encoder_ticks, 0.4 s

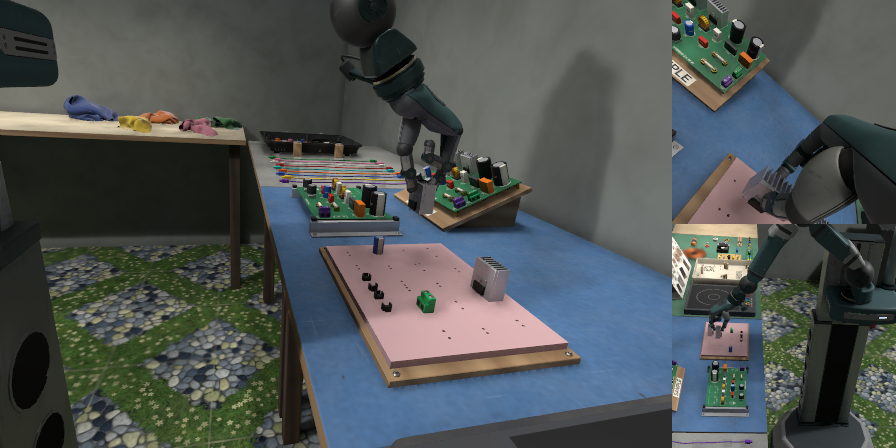R joints 90 42 112 -12 2, 76 -564 928, 2 -2 -100, -3 -100 2, 7, tips 15 31 124, 16 62 125, 6 44 63. Torso joints 725. Base. Camera -419 -305 1044, 91 -25 -33, -23 -97 8
3073,2527,3319,1913,2072,7,15,31,124,16,62,125,6,44,63,725,0,0,2048

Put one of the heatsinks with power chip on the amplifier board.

3070,2527,3318,1914,2073,0,16,43,121,17,52,122,6,44,63,725,12,0,2048
